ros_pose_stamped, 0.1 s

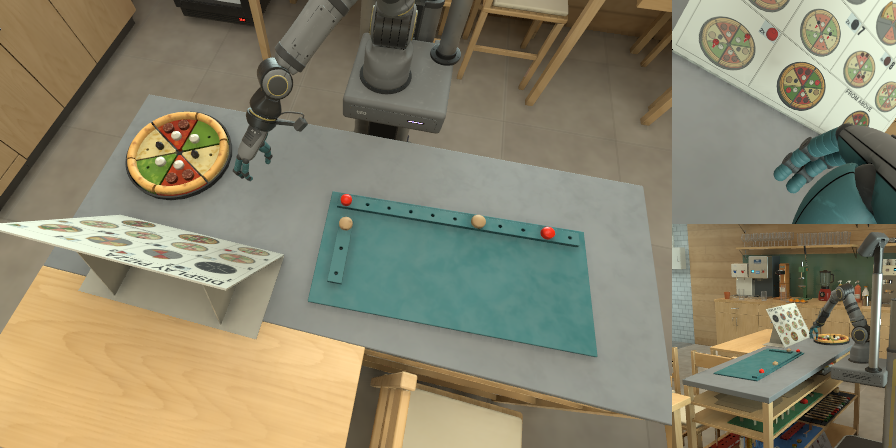R 475 -235 70, 0 -1 -100, 86 -51 0, 47, tips 12 9 104, 18 69 105, 3 69 105. Base. Camera 880 64 763, -40 -11 -91, -24 97 -1
pose: {position: {x: 0.4753, y: -0.2346, z: 0.0700}, orientation: {x: 0.868, y: 0.497, z: -0.002, w: 0.003}}
gripper: {position: 0.0471}
thumb: {thumb_x: 0.0124, thumb_y: 0.0094, thumb_z: 0.1040}
index: {index_x: 0.0180, index_y: 0.0687, index_z: 0.1054}
middle: {middle_x: 0.0029, middle_y: 0.0694, middle_z: 0.1051}
base: {forward: 0.0000, left: 0.0000, turn_left: 0.000}

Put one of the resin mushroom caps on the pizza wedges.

pose: {position: {x: 0.4955, y: -0.1680, z: 0.0696}, orientation: {x: 0.867, y: 0.498, z: -0.001, w: 0.001}}
gripper: {position: 0.0473}
thumb: {thumb_x: 0.0124, thumb_y: 0.0092, thumb_z: 0.1040}
index: {index_x: 0.0180, index_y: 0.0689, index_z: 0.1054}
middle: {middle_x: 0.0030, middle_y: 0.0691, middle_z: 0.1050}
base: {forward: 0.0000, left: 0.0001, turn_left: 0.000}
